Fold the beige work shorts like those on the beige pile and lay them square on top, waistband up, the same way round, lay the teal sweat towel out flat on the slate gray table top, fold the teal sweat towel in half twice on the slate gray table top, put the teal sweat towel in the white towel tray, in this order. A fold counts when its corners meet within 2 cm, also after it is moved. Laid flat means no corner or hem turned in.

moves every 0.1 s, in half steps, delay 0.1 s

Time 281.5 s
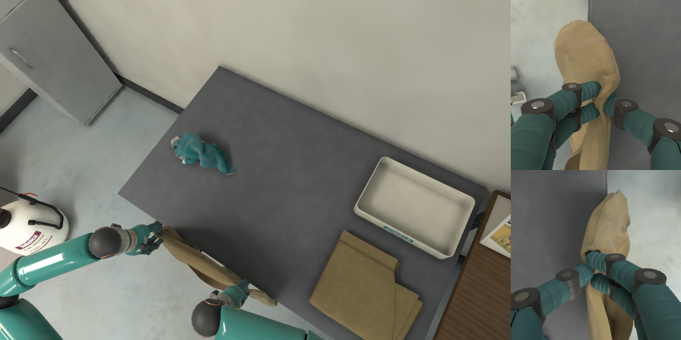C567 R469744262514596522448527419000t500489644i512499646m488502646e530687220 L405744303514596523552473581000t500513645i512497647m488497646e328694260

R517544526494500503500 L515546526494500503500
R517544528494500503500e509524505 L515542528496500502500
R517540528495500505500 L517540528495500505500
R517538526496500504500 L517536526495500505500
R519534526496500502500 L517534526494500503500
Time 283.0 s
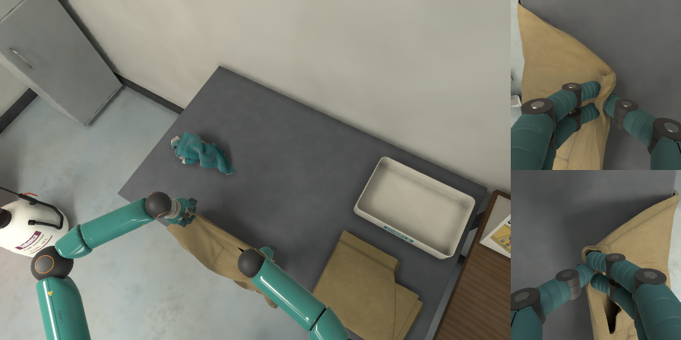C567 R485770287509598514447517417000t500489644i512499646m488502646e531705225 L421769328510598515554482583000t500513645i512496647m488497646e351703278

R529520543 L527520543
R529520543 L527518543
R527518541 L525518543
R527516539 L525516541
R524516537 L524516537
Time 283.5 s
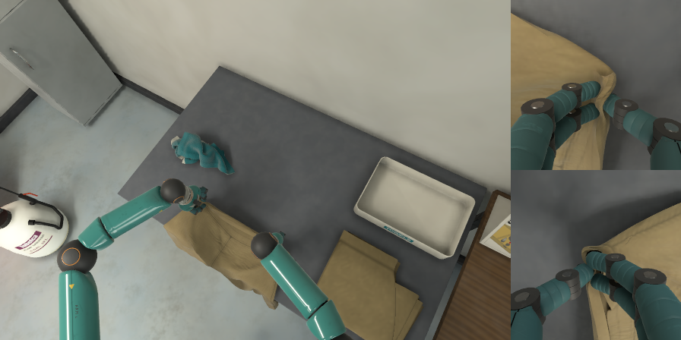C567 R493775300509599514447517417000t500489644i512499646m488502646e527710228 L429775341510598515554483583000t500513645i512496647m488497646e367709284

R524514535 L522514536
R522512534 L520514534
R520512530 L518512530
R517510526 L515510528
R514508520 L513508523
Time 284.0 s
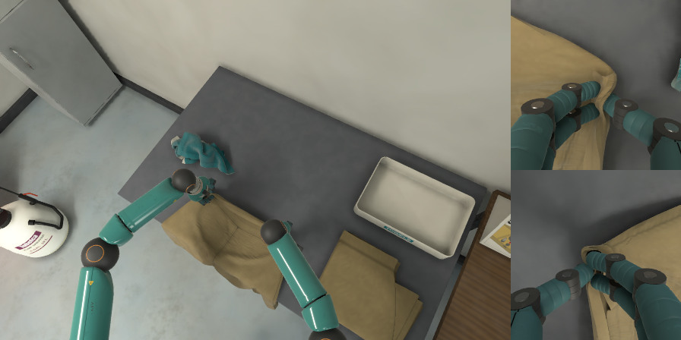C567 R498779308509599514447517417000t500489644i512499646m488502646e523714231 L434778349510598515554482583000t500513645i512496647m488497646e377713285

R512506515 L510508517
R505504507 L505504509
R502502504 L500502504500500500500
hold
L500500500
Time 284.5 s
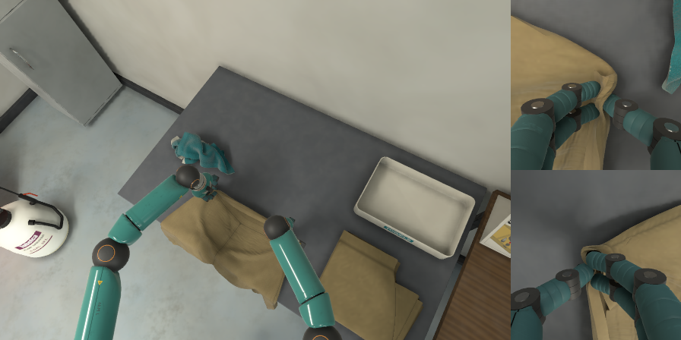C567 R500780311509598515447518417000t500489644i512499646m488502646e520716232 L436780352510598515554482583000t500513645i512496647m488497646e383715285

hold
hold
B502500500
B504499500
B506498500
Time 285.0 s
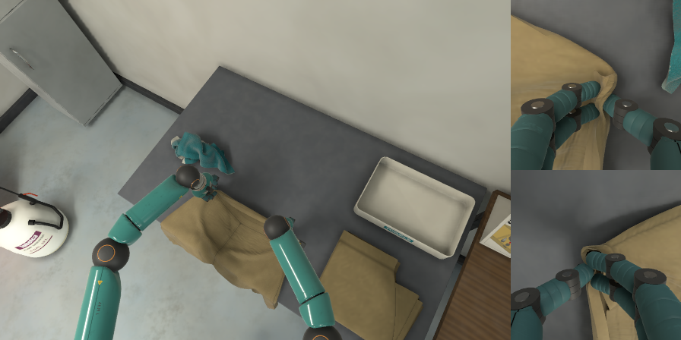C567 R500780311510598515447518417000t500489644i512499646m488502646e520716232 L436780352510598515554482583000t500513645i512496647m488497646e383715286

B508498500
B509498500
B509498500
B509498500
B509498500
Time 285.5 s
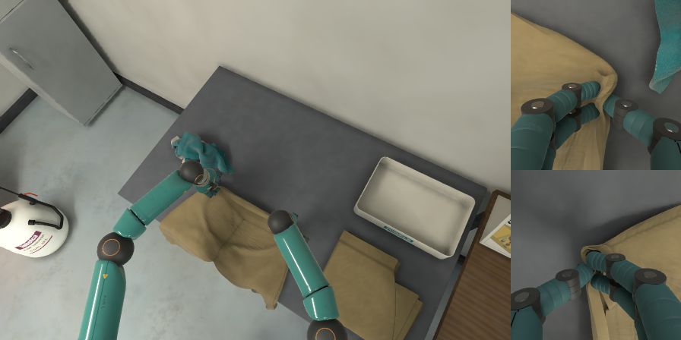C567 R503780315510598515447518417000t500489644i512499646m488502646e523716236 L439780356510598515554482583000t500513645i512496647m488497646e386715289

B509498500
B508498500
B506499500
B505499500
R500498498
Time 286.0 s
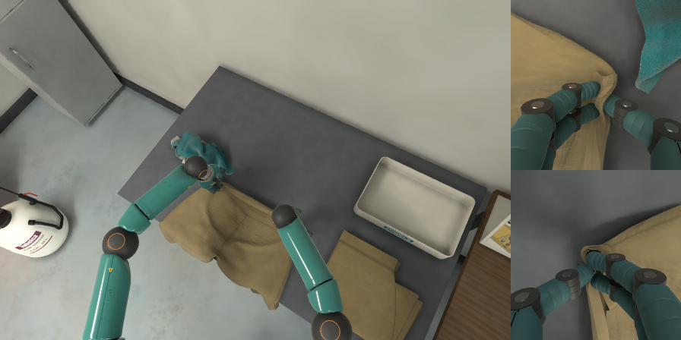C567 R506780319510598515447518417000t500489644i512499646m488502646e526716240 L442780360510598515554482583000t500513645i512496647m488497646e389715293

hold
hold
B501500500
hold
B502499500
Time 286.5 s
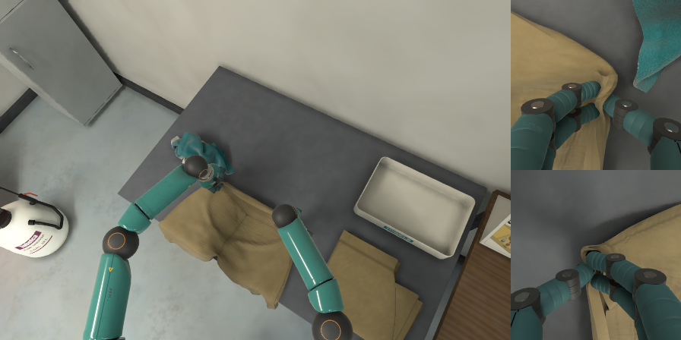C567 R506780319510598515447518417000t500489644i512499646m488502646e526716240 L442780360510598515554482583000t500513645i512496647m488497646e389715294

hold
B502500500
B502500500
B503499500
B503499500
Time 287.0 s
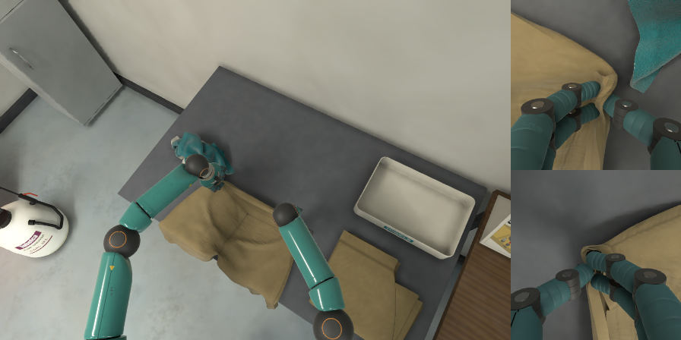C567 R507780320510598515447518417000t500489644i512499646m488502646e527716241 L443780361510598515554482583000t500513645i512496647m488497646e389715294

B503499500
B503499500
B504499500
B504499500
B504499500
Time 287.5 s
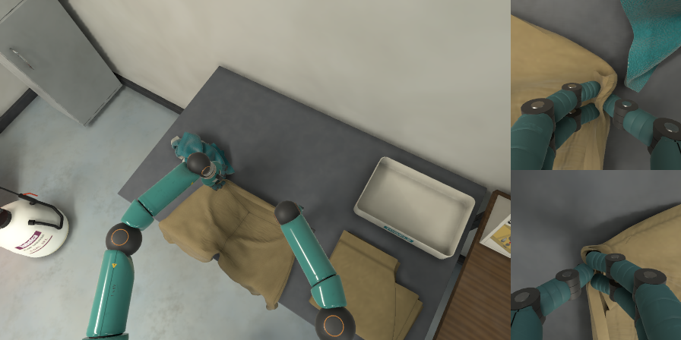C567 R508780321510598515447518417000t500489644i512499646m488502646e528716242 L444780362510598515554482583000t500513645i512496647m488497646e391715296

B505499500
B505499500
B505499500
B505499500
B505499500
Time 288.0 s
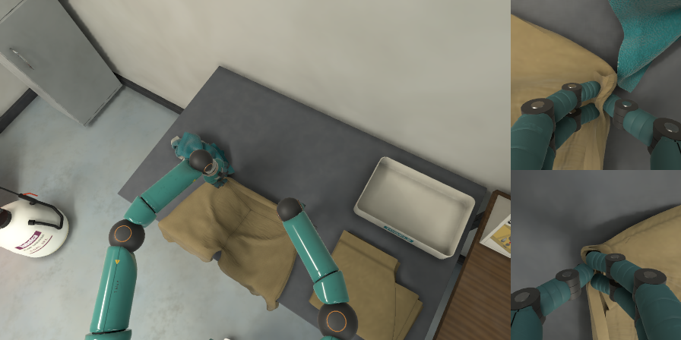C567 R510780323509598515447518417000t500489644i512499646m488502646e529716244 L446780364510598515554482583000t500513645i512496647m488497646e392715298

B505499500
B505499500
B505499500
B505499500
B505499500
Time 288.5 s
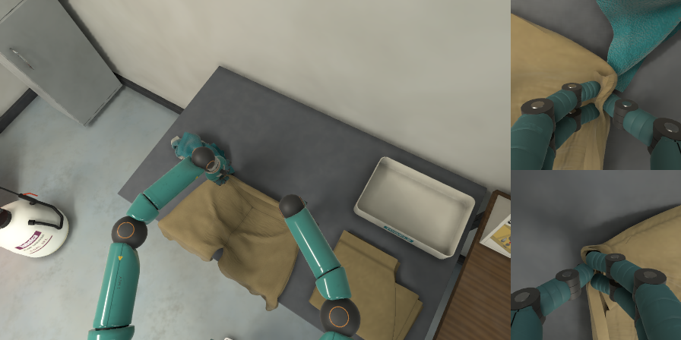C567 R511780326509598515447518417000t500489644i512499646m488502646e531716247 L447780367510598515554482583000t500513645i512496647m488497646e394715300

B505499500
B505499499
B505498499
B505498500
B505499501
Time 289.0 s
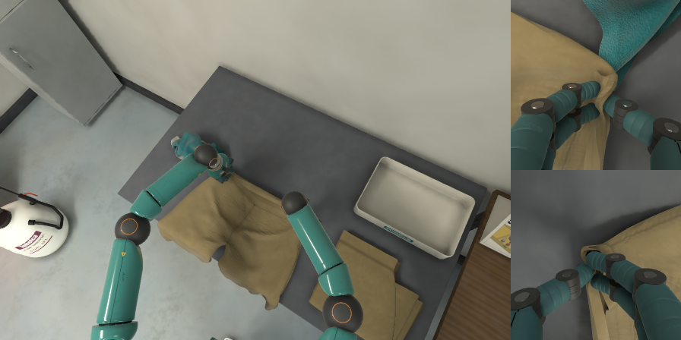C567 R513780328509598515447518417000t500489644i512499646m488502646e533716249 L450780369510598515554482583000t500513645i512496647m488497646e396715303

B505499500
B505499500
B504499500
B504499500
B504499500
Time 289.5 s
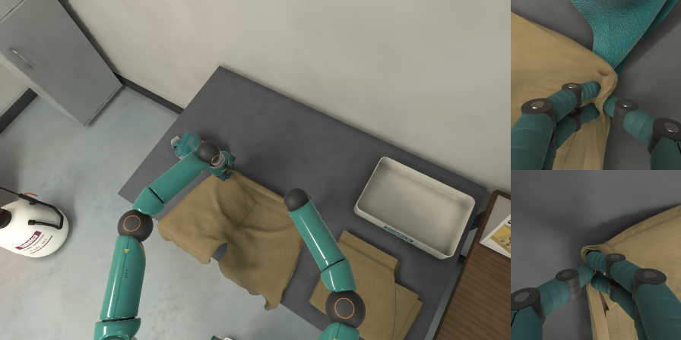C567 R515780330510598515447518417000t500489644i512499646m488502646e535716251 L451780371510598515554482583000t500513645i512496647m488497646e398715305

B504499500
B504499500
B503500500
B503500500
hold
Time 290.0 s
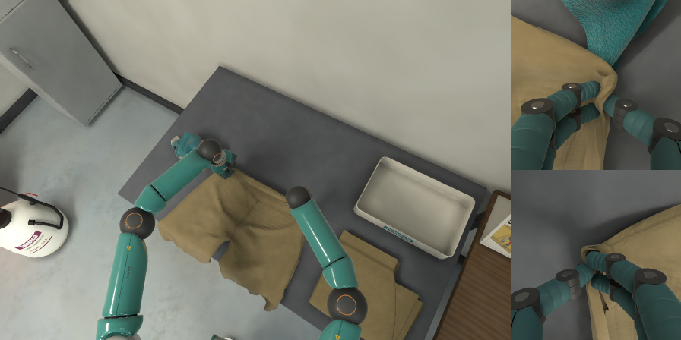C567 R516780332509598515447518417000t500489644i512499646m488502646e536716253 L452780373510598515554482583000t500513645i512496647m488497646e398715306

B502499500
hold
B502499500
hold
hold
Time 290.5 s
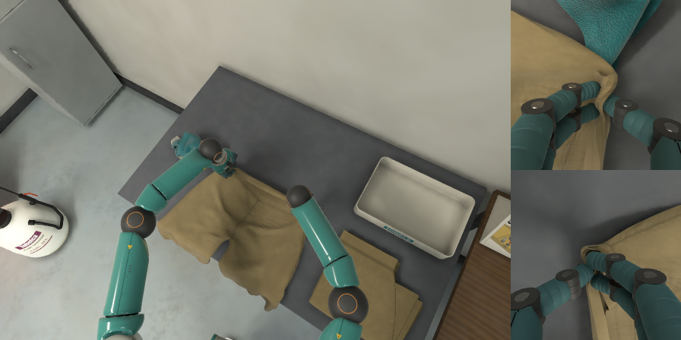C567 R517780332510598515447518417000t500489644i512499646m488502646e536716254 L453780374510598515554482583000t500513645i512496647m488497646e399715307

B501500500
hold
hold
B502500500
B504499500
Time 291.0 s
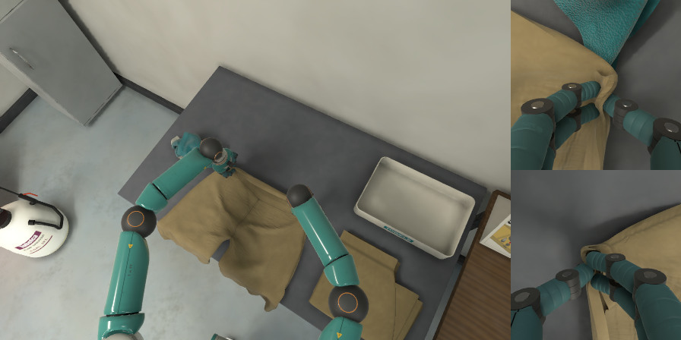C567 R517780333510598515447518417000t500489644i512499646m488502646e537716254 L453780374510598515554482583000t500513645i512496647m488497646e399715308

B505499500
B506499500
B508498500
B509498500
B509498500
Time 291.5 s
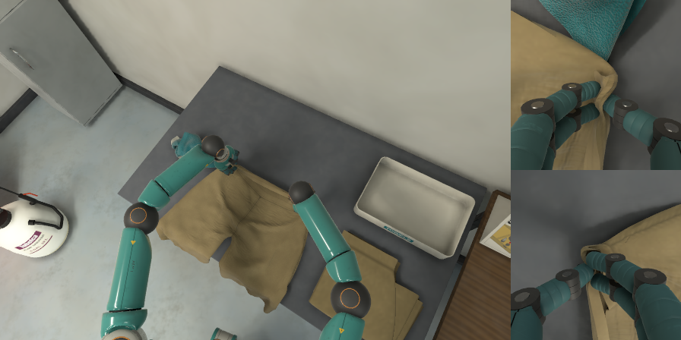C567 R519780336510598515447518417000t500489644i512499646m488502646e539716257 L455780377510598515554482583000t500513645i512496647m488497646e402715311

B509498500
B510498500
B510498500
B510497500
B509497500
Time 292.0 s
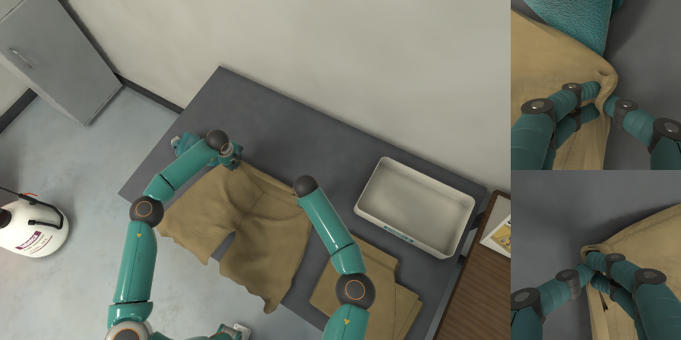C567 R522780340510598515447518417000t500489644i512499646m488502646e542716261 L458780381510598515554482583000t500513645i512496647m488497646e404715315

B508498500
B508499499
B507499500
B506499500
B504499500
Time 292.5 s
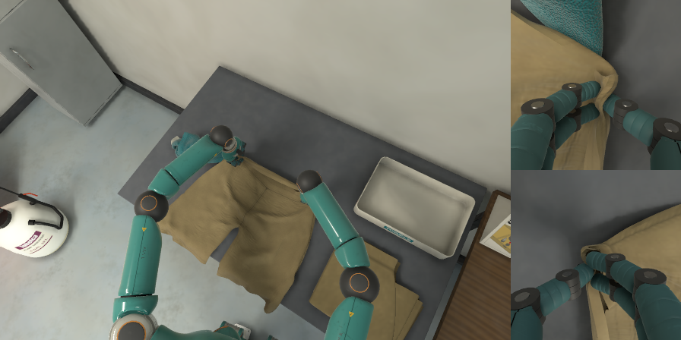C567 R525780344510598515447518417000t500489644i512499646m488502646e544716265 L461780385510598515554482583000t500513645i512496647m488497646e407715318

B502499500
hold
B506498500
B519496500
B534492500
